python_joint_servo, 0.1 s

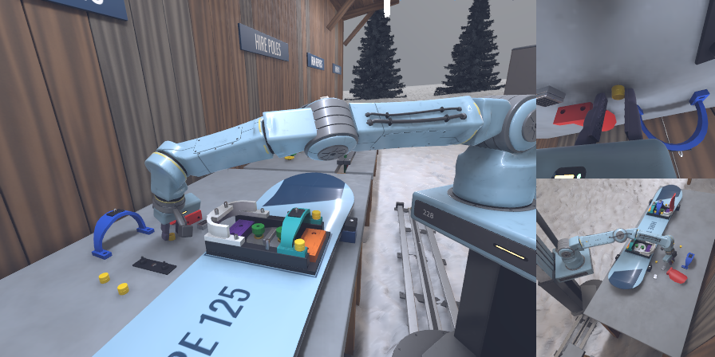R joints 1 84 -51 32 24 68 13, 807 -210 19, 22 -28 -94, 81 58 2, 27. Torso joints 568. Base. Camera 715 425 325, -25 -92 -30, -96 28 -7
arm.servo_j([0.026, 1.460, -0.897, 0.556, 0.420, 1.191, 0.230])
arm.gripper.move(0.027)
torso.move(0.568)
base.move(0.000, 0.000, 0.000)

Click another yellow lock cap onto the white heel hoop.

arm.servo_j([0.027, 1.461, -0.897, 0.553, 0.419, 1.192, 0.231])
arm.gripper.move(0.010)
